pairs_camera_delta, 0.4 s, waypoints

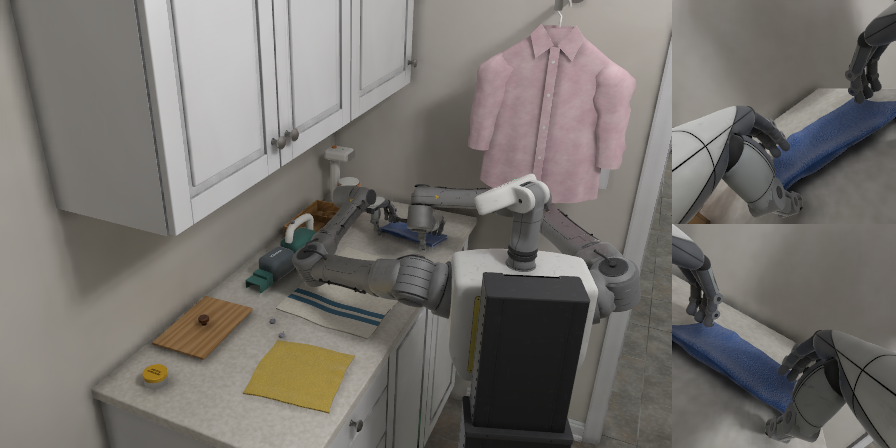R 311 48 2180, 7 68 73, 49 -66 57, 58, tips 12 12 134, 25 86 135, 6 86 135, -11 86 131. L 178 5 2268, 31 77 56, -62 61 -49, 56, tips 12 -13 134, 25 -86 135, 6 -86 135, -11 -86 131. Base. Camera 1061, -1 -89 -45

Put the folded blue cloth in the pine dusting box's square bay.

R: position x=+12 y=-16 z=-55 rotation rx=-3.4 ry=-1.7 rz=-0.1 grip=-3 thumb thumb_x=+1 thumb_y=+3 thumb_z=+0 index index_x=+0 index_y=+0 index_z=+0 middle middle_x=+0 middle_y=+0 middle_z=+0 ring ring_x=+0 ring_y=-1 ring_z=+0 | L: position x=+8 y=-31 z=-16 rotation rx=-2.6 ry=-7.6 rz=-1.6 grip=-1 thumb thumb_x=+0 thumb_y=-2 thumb_z=+0 index index_x=+0 index_y=+0 index_z=+0 middle middle_x=+0 middle_y=-1 middle_z=+0 ring ring_x=+0 ring_y=+0 ring_z=+0 | base forward=+0 left=+0 turn_left=+0.0
